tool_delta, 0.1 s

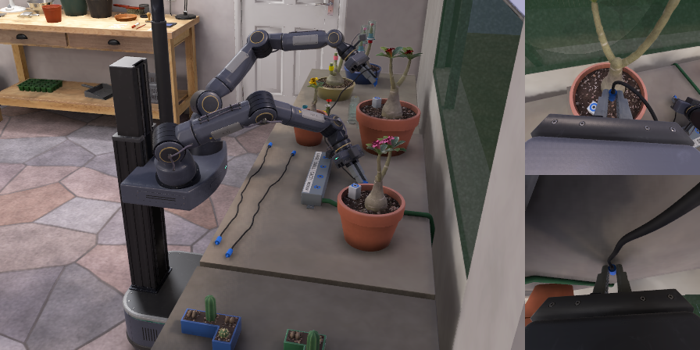R 357 912 1728, 48 71 -52, 74 0 68, 13. L 439 652 2082, 67 61 -43, -54 0 -84, 13. Base. Camera 933, 0 46 89, 100 0 0

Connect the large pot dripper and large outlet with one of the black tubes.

R485499483499502505487 L500500500500500500487 B500500500
